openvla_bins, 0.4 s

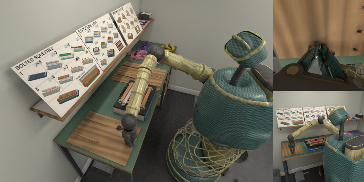R -47 341 972, -2 74 67, 65 -50 57, 12. Camera 937, 2 -74 -68

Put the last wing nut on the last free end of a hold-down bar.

129 116 121 128 127 127 0
